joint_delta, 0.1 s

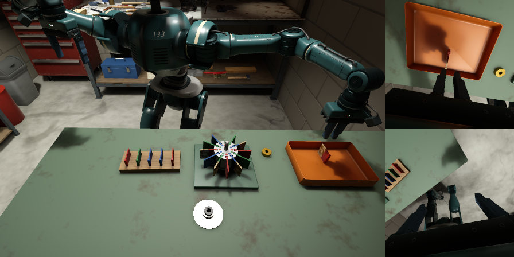R joints 123 43 -85 112 -57 105 -106, 344 -157 309, 0 0 -100, 0 -100 0, 110. L joints 79 114 -81 74 95 -90 -19, 159 727 112, -1 0 -100, 35 -94 0, 18. Torso joints 341. Base. Camera 801 503 598, -67 -30 -67, -41 91 0

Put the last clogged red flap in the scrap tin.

L491512575586496440495500 B500500500
